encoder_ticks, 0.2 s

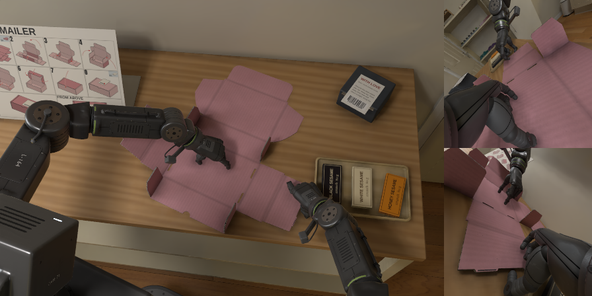R joints 71 62 -104 88 134 -21 -68, 523 -262 4, 12 15 -98, 60 78 19, 29, tips 13 11 90, 13 68 91, 5 37 63, -8 33 55, -18 32 50. L joints 77 22 -105 77 103 -34 -33, 531 -11 13, 0 -1 -100, -22 98 0, 48, tips 12 2 104, 13 -80 105, 5 -36 62, -8 -33 56, -17 -33 50. Torso joints 768. Base. Camera 95 -316 1140, 39 24 -89, 42 -91 -6
2853,2755,859,3051,3576,1812,1279,29,13,11,90,13,68,91,5,37,63,-8,33,55,-18,32,50,2922,2301,849,2925,3222,1664,1670,48,12,2,104,13,-80,105,5,-36,62,-8,-33,56,-17,-33,50,768,0,0,2048

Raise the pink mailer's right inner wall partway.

2842,2753,871,3056,3582,1820,1273,28,13,11,90,13,68,91,5,36,62,-9,34,55,-18,33,50,2916,2296,846,2913,3222,1663,1667,48,15,2,104,13,-81,104,5,-36,62,-8,-33,56,-17,-33,51,768,0,0,2048
